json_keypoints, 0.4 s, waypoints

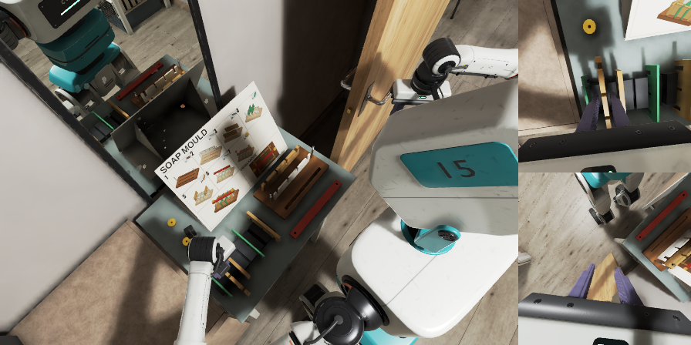R 305 -295 1086, 0 0 -100, 70 71 0, 48. L 348 364 893, 0 0 -100, 19 -98 0, 26. Base. Camera 114 339 1856, 39 -25 -89, -62 -78 -5
{"right": {"points": [305.1, -294.7, 1205.7, 280.8, -318.9, 1085.8, 328.6, -270.6, 1085.6]}, "left": {"points": [348.1, 363.9, 1012.8, 352.7, 341.0, 892.9, 343.9, 386.4, 892.8]}, "base": [0.0, 0.0, 0.000]}

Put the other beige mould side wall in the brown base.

{"right": {"points": [305.0, -294.7, 1205.6, 280.7, -318.9, 1085.7, 328.5, -270.6, 1085.6]}, "left": {"points": [347.8, 364.1, 1013.5, 350.1, 353.9, 893.5, 346.3, 373.8, 893.5]}, "base": [-0.6, 0.0, 0.000]}
